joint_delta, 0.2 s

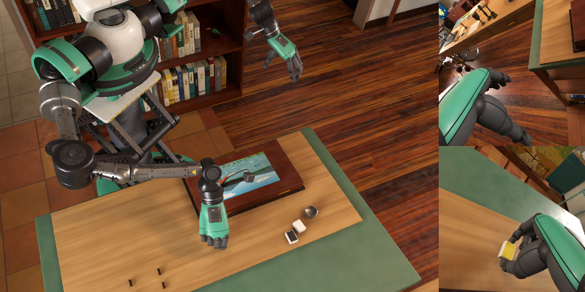R joints 92 41 -97 86 50 -83 99, 613 -247 41, 0 0 -100, 68 -74 0, 17, tips 15 24 125, 15 69 126, 6 43 74, -10 40 66, -21 39 59. L joints 86 94 -75 128 70 -62 40, 449 342 147, 1 0 -100, -100 -1 -1, 96, tips 15 12 123, 21 -106 124, 4 -106 125, -13 -107 122, -28 -104 102. Torso joints 243. Base. Camera 883 -636 1075, -35 50 -79, 82 58 0

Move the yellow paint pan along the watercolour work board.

R544537500566526467493484t501516496i502486496m500500497r500500497l501500497 L500501500501500500501500
